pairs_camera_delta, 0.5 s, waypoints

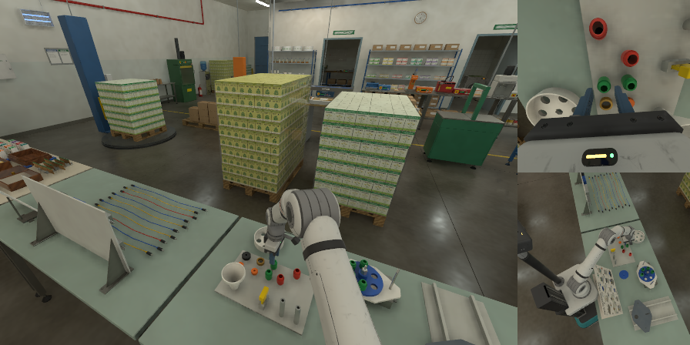R 67 361 932, 0 88 48, -44 43 -79, 40. Base. Camera 838, 0 -88 -48

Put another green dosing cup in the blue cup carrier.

position x=-1 y=+36 z=+19 rotation rx=+0.0 ry=-0.1 rz=+0.0 | base forward=+0 left=+0 turn_left=+0.0
